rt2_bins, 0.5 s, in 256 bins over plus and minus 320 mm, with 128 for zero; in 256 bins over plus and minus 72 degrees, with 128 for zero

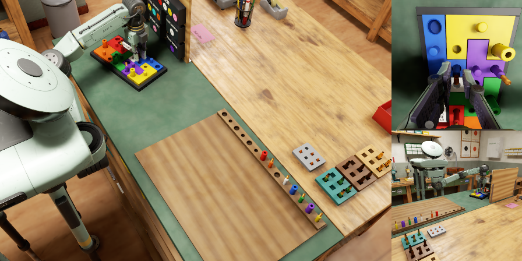R 612 388 970, 0 0 -100, -96 -28 0, 19. Base. Camera 130 -726 2079, 35 48 -81, 84 -54 4

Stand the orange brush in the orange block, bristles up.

0 135 100 145 128 128 127 216 128 128 128
